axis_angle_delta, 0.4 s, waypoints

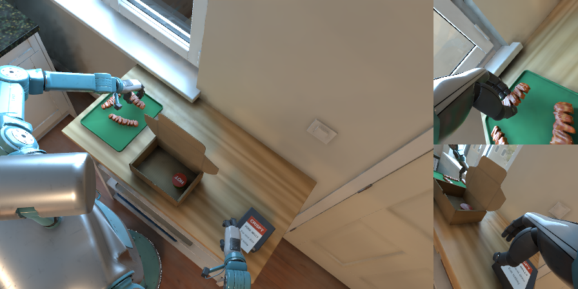R 389 -242 143, 15 30 -94, 76 58 30, 40, tips 15 19 124, 21 74 125, 4 74 125. L 486 415 61, 5 0 -100, -100 -2 -5, 27, tips 15 -24 124, 21 -66 125, 5 -67 125. Base. Camera 111 -280 1318, 36 23 -90, 75 -65 13

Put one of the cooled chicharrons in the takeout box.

right position: 0.0 0.0 0.0; gripper: 4.0; thumb: 0.0 0.0 0.0; index: 0.0 0.0 0.0; middle: 0.0 0.0 0.0
left position: -8.8 -11.3 3.6; rotation: 0.13 -0.96 0.26 27.5; gripper: 1.2; thumb: 0.1 -1.2 -0.3; index: 0.0 0.8 -0.2; middle: 0.0 0.4 -0.1
base: 0.0 0.0 0.0
